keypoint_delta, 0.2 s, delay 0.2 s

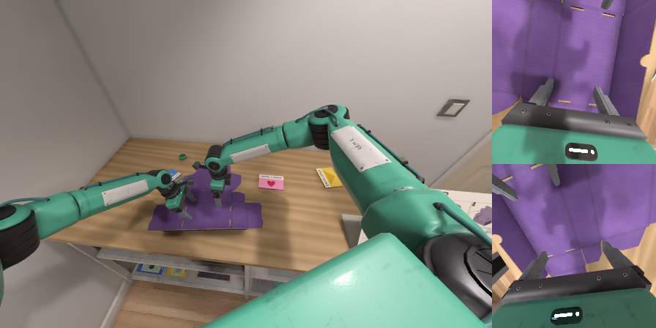R -104 660 484, 0 100 1, 11 -1 99, 110. L -238 713 442, 38 92 0, 0 0 -100, 80. Base. Head -23 45. Camera 748, 0 71 71, 100 0 0

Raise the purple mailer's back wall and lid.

R522518603478494494517505487 L418493484474510501472509501 B500500500 E501500
